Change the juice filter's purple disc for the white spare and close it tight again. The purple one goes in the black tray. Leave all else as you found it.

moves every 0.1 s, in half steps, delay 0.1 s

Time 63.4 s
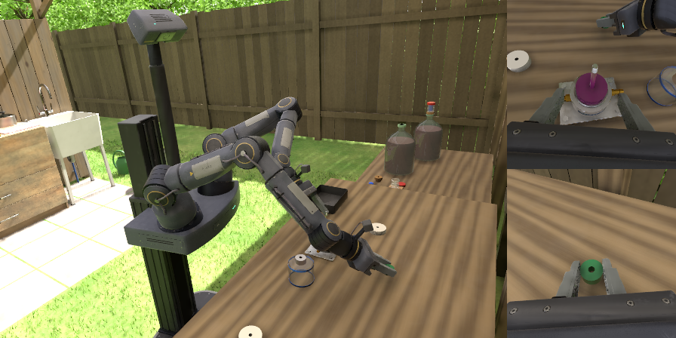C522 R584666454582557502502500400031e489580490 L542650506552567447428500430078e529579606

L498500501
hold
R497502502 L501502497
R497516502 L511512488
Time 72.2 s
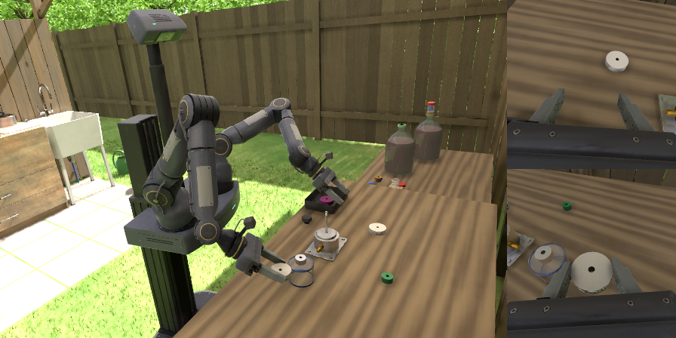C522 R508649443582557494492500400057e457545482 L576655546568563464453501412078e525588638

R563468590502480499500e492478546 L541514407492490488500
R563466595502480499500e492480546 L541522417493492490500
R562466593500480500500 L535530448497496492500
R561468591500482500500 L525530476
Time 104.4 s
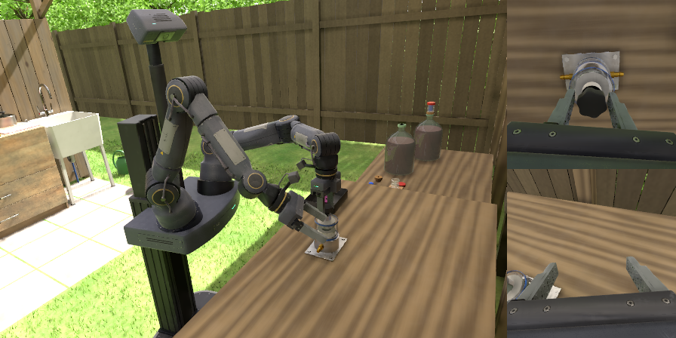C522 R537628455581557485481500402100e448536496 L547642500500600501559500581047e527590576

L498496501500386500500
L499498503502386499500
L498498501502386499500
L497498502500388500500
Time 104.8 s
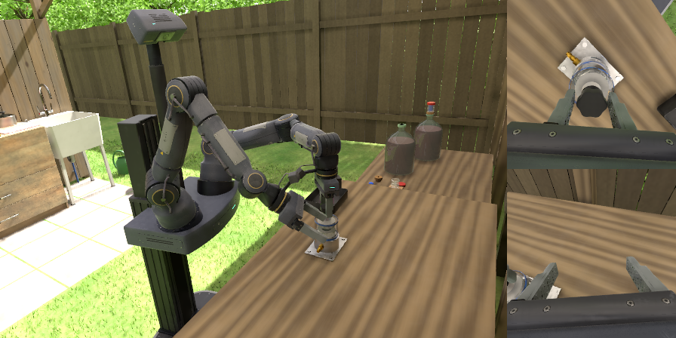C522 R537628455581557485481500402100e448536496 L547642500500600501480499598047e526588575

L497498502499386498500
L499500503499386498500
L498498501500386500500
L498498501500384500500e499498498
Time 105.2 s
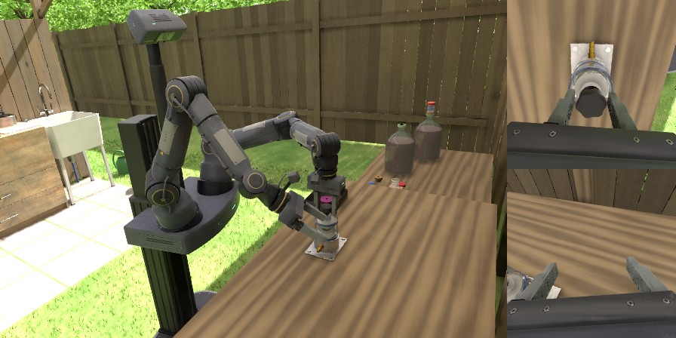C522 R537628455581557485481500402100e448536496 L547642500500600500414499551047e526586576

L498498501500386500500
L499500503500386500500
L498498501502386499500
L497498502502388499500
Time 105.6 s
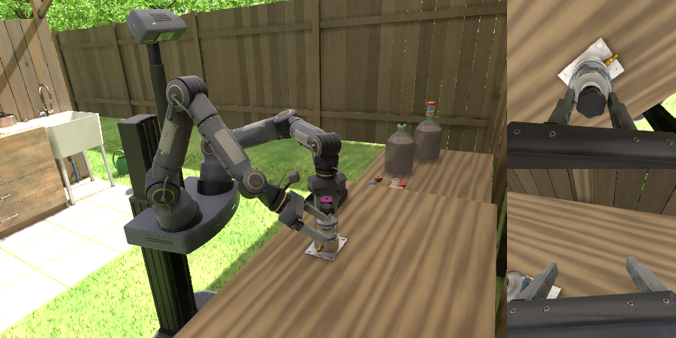C522 R537628455581557485481500402100e449536496 L547642500499600500405499469047e525585576

L498498501499388498500
L499498503499388498500
L499498503500388500500
L497498502500388500500
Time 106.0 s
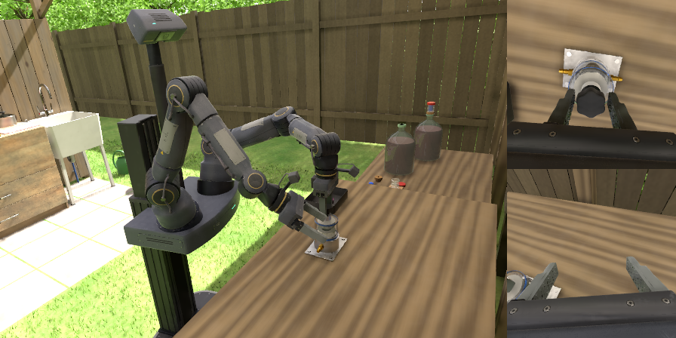C522 R537628455581557485481500402100e449536496 L547642500500600500458500409047e524582575

L498498501500386500500
L498498501500386500500
L499498503500386500500
L499498503502386499500
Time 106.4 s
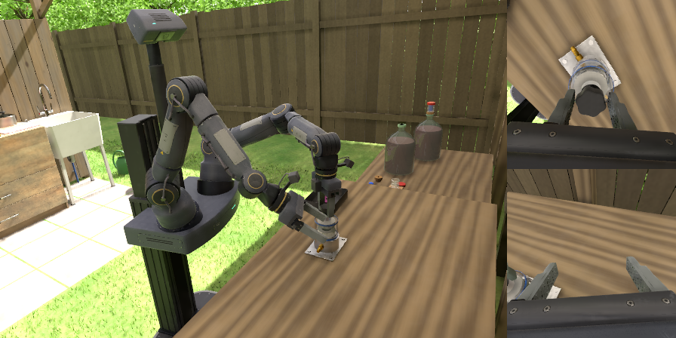C522 R537628455581557485481500402100e449536496 L547642500500600500540500408047e523579575

L498498501502394499500
L498498501500436500500
L498498504500474500500
hold
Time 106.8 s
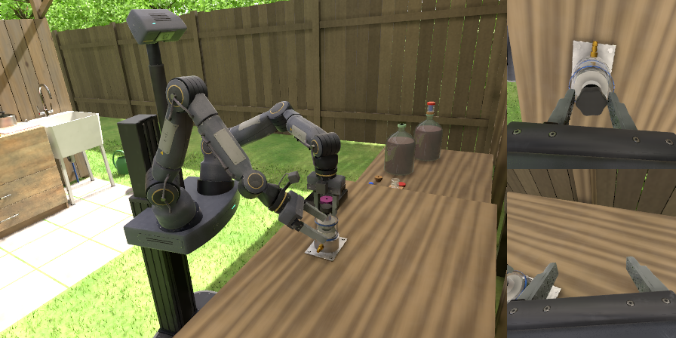C522 R537628455581557485481500402100e449536496 L547642500500600500585500448047e521577574

L498498501500500500481
hold
hold
hold
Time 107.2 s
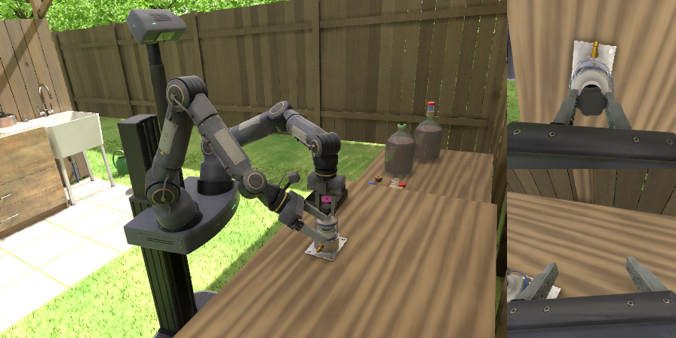C522 R537628455581557485481500402100e449536496 L547642500500600501586500448037e521577574

hold
hold
L497500502500548500500
L497500502500594500490
L497500502498612501500
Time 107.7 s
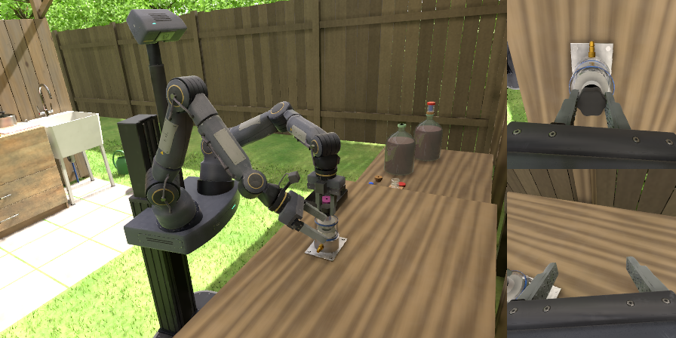C522 R537628455581557485481500402100e449536496 L547642500500600501571500430036e521577574

L498500501498612501500
L498500501500614500500
L498500501498614501500
L498500501498614501500e511522502
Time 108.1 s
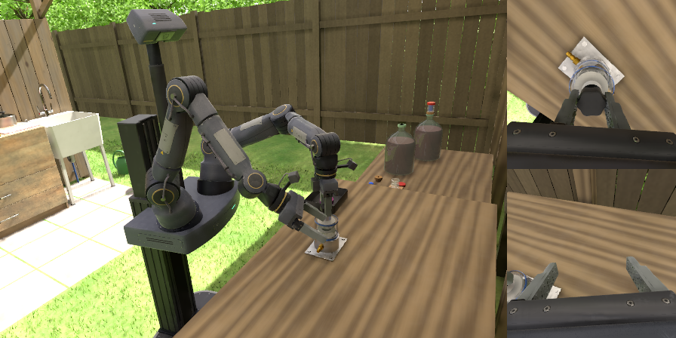C522 R537628455581557485481500402100e449536496 L547642500500600500497500400036e523580575

L498500501498614501500
L497500499498612501500
L497500499498616501500
L497500499498614501500
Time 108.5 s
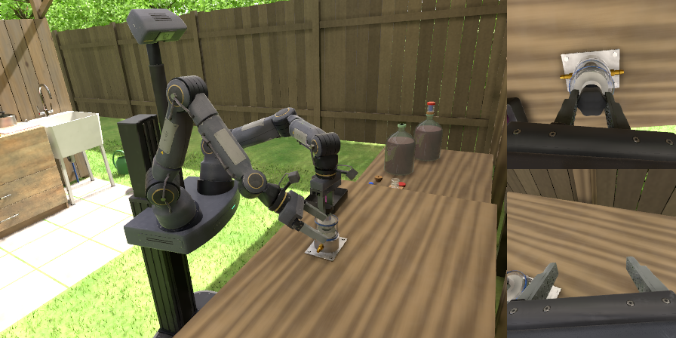C522 R537628455581557485481500402100e449536496 L547642501500600501423500436036e524583575

L497500499498612501500
L497500499498614501500
L496500498499616503500
L496500498499614503500
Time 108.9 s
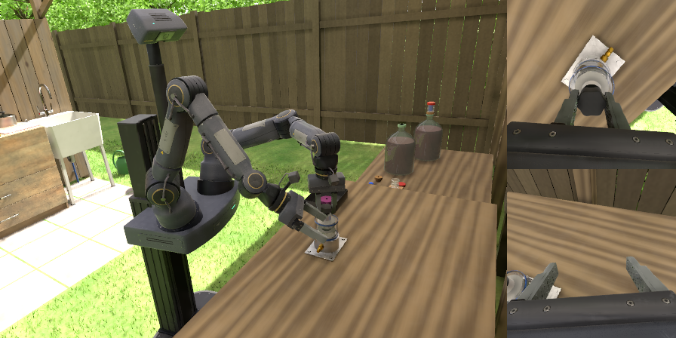C522 R537628455581557485481500402100e449536496 L547642501500600501401500514036e525585576

L496500498499614503500
L494500499499614503500
L494500499499616503500
L494500499501614502500
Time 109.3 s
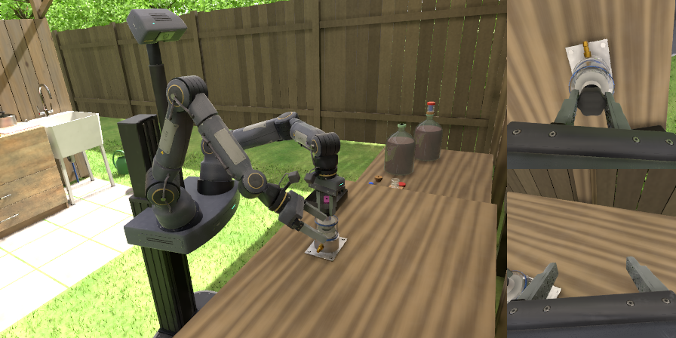C522 R537628455581557485481500402100e449536496 L547642501501600500444500583036e526587576

L494500499501612502500
L493500500501614502500
L494500502501614502500
L494500502501612502500
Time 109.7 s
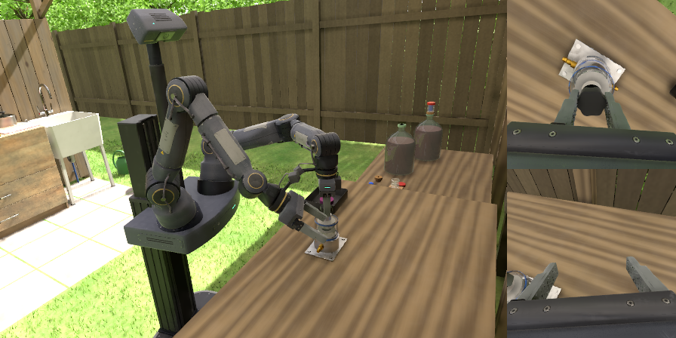C522 R537628455581557485481500402100e449536496 L547642500500600500524500597036e527589576

L494500502501608502511
L494500502503570501500
hold
hold
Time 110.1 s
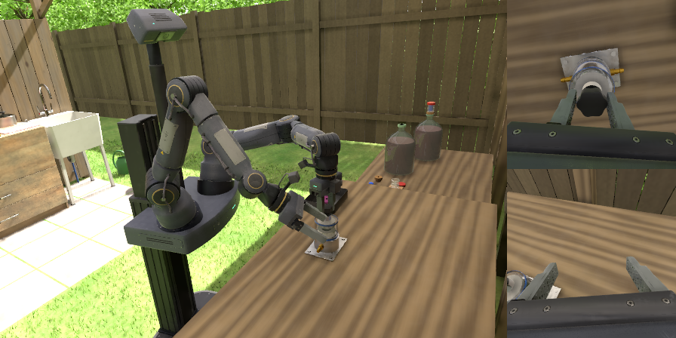C522 R537628455581557485481500402100e449536496 L547642500500600501576500565047e527590576

hold
hold
L499498503500454500500e501506497
L499498503500408500500
L498498501499388498500
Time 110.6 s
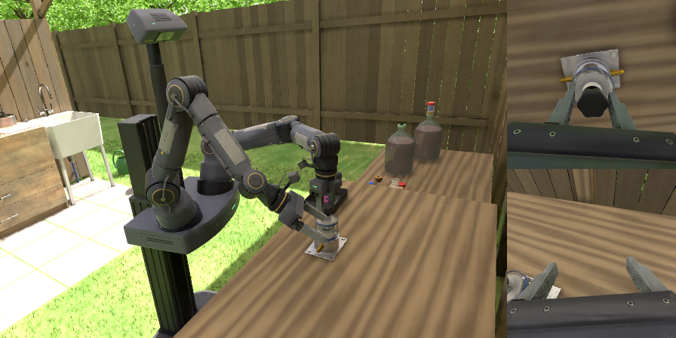C522 R537628455581557485481500402100e449536496 L547642500500600501567499574047e527590575

L498498501499386498500
L497498502500386500500
L499498503500388500500
L499498503500388500500
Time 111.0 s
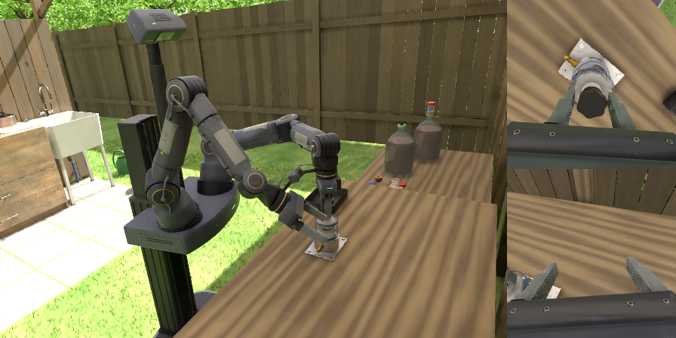C522 R537628455581557485481500402100e449536496 L547642500500600501490499599047e526589575

L498498501500384500500
L498498501500386500500
L498498501499386498500
L497498502501386497500
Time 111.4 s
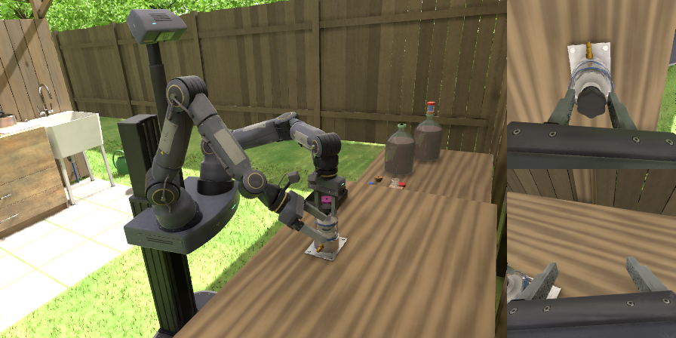C522 R537628455581557485481500402100e449536496 L547642500499600501420499560047e526587575

L497498502500386500500
L498498501500386500500
L499498503500388500500e499498498
L498498501500388500500
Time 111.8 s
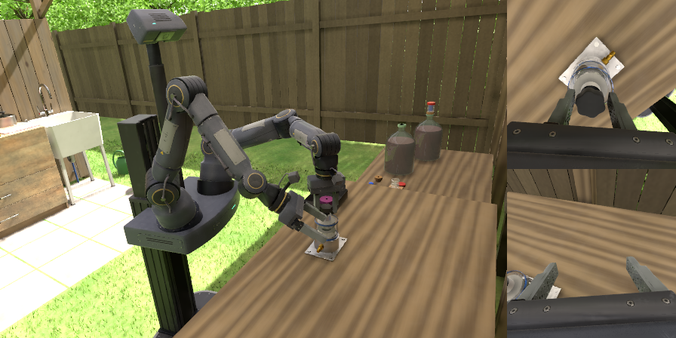C522 R537628455581557485481500402100e449536496 L547642500499600500402499480047e525584576

L499500503500386500500
L498498501502386499500
L498498501502386499500
L498498501499386498500
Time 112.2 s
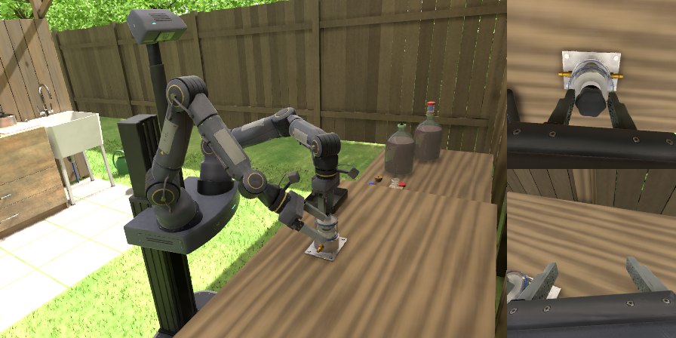C522 R537628455581557485481500402100e449536496 L547642500499600500449500414047e524583575

L499498503499386498500
L498498504500388500500
L498498501500388500500
L498498501500386500500
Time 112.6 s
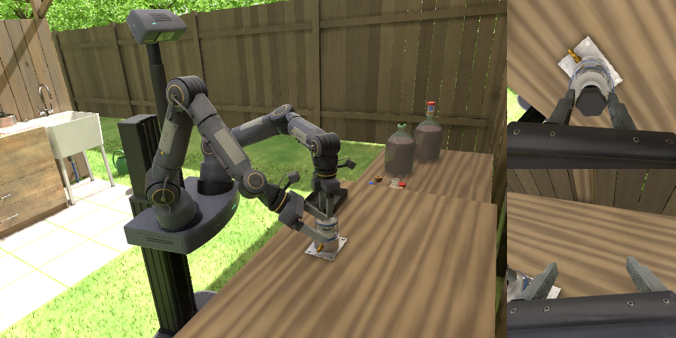C522 R537628455581557485481500402100e449536496 L547642500500600500530500405047e523580575

L498498501500394500500
L497498502500434500500
hold
L499500503
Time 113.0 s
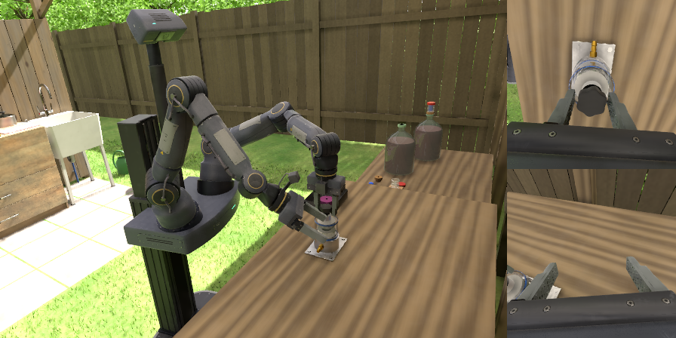C522 R537628455581557485481500402100e449536496 L547642500500600500585500447047e521577574

L499500503500500500481
hold
hold
hold
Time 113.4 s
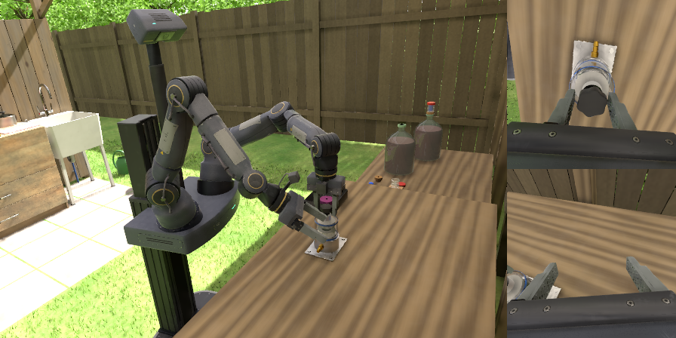C522 R537628455581557485481500402100e449536496 L547642500500600500586500448047e521577574

hold
hold
hold
hold
L497498502500546500500
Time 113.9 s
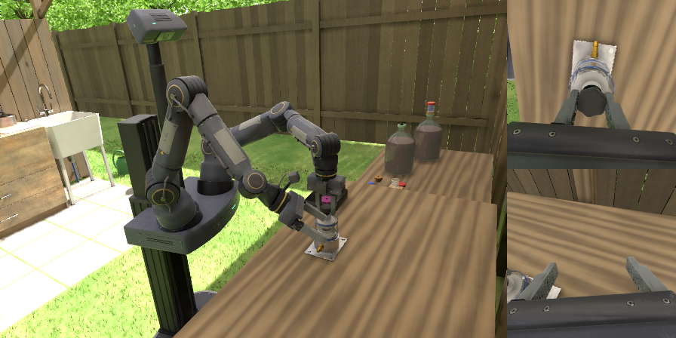C522 R537628455581557485481500402100e449536496 L547642500500600500586500448036e521577574

L497498502500594500500
L497498502500612500500
L498498501500612500500
L498498501500612500500
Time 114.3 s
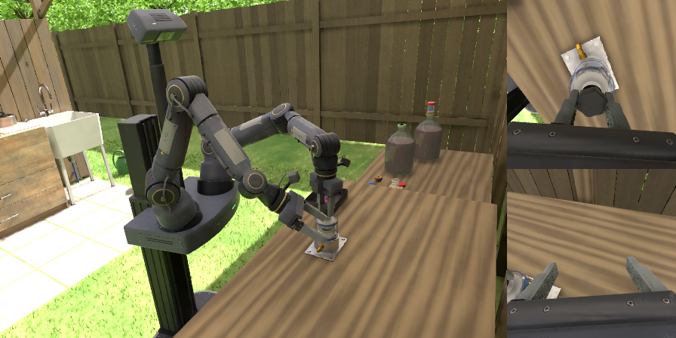C522 R537628455581557485481500402100e449536496 L547642500500600500537500407036e522579575

L498498501500614500500
L498498501500614500500
L498498501500612500500
L498498501500614500500
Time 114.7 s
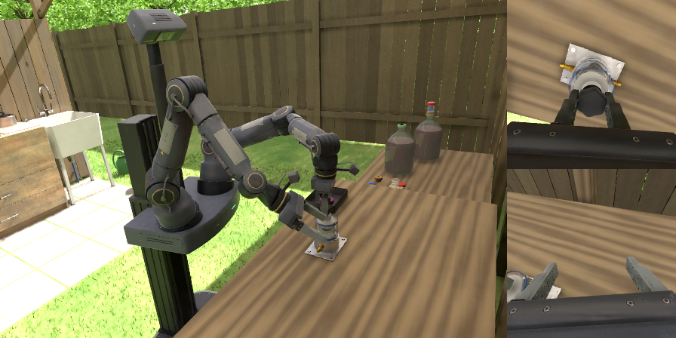C522 R537628455581557485481500402100e449536496 L547642501500600500456500410036e524581576

L497498499500612500500
L497498499500616500500
L497498499498616501500
L497498499498614501500
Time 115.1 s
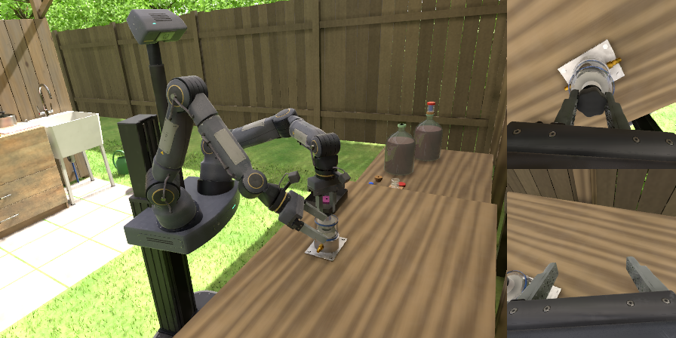C522 R537628455581557485482500402100e449536496 L547642501500600500404500472036e525584576

L497498499500614500500e506520494
L496498498501614502500
L496498498499614503500
L494498499499614503500
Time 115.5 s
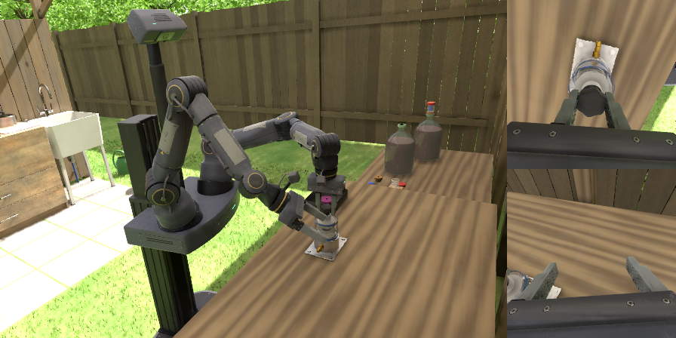C522 R537628455581557485481500402100e448536496 L547642501500600501415500553036e526587576

L494498499499614503500
L494498499499616503500
L494498499501616502500
L494498499501614502500
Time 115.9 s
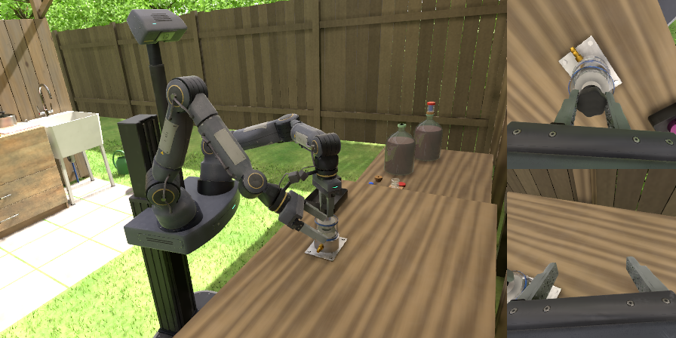C522 R537628455581557485481500402100e448536496 L547642501500600500482500598036e526589576

L494498502501614502500
L494498502501612502500
L494498502500608500511
L494498502500568500500
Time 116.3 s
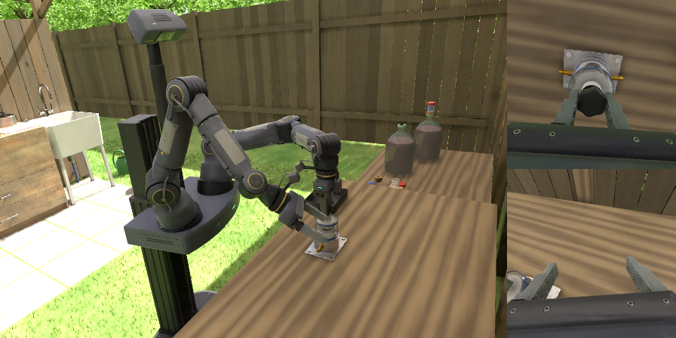C522 R537628455581557485481500402100e448536496 L547642500500600500561500579036e527590576

hold
hold
hold
hold
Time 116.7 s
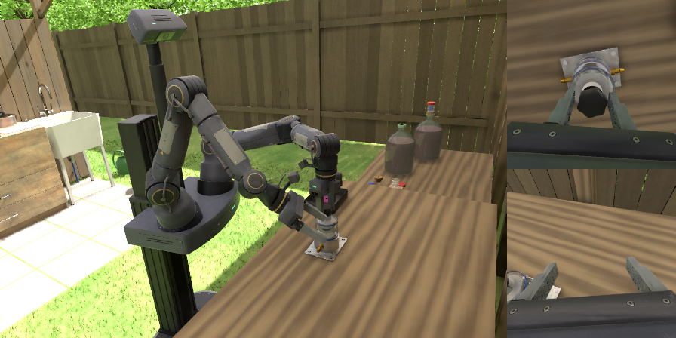C522 R537628455581557485481500402100e448536496 L547642500500600500576500565047e527590576

hold
hold
L498498501500454500500
L498498501500408500500
L499498503500388500500
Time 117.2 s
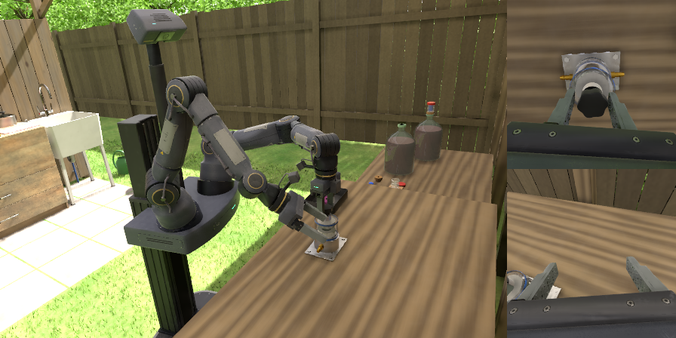C522 R537628455581557485481500402100e448536496 L547642500500600500559500581047e527590576

L499498503500386500500e499500498
L499498503500386500500
L498498501500388500500
L498498501500388500500
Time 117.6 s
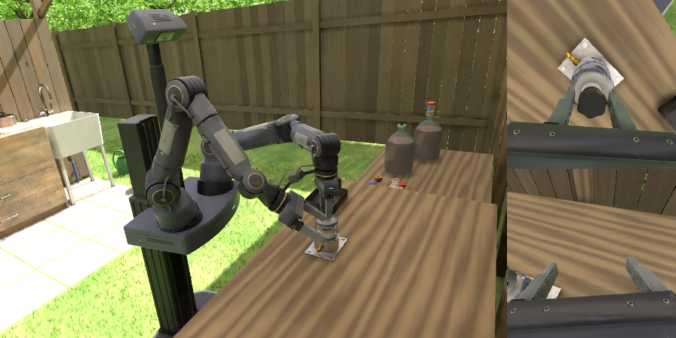C522 R537628455581557485481500402100e448536496 L547642500499600500480499598047e526589576

L497498502502386499500
L499498503502386499500
L498498501500386500500
L498500501499388498500
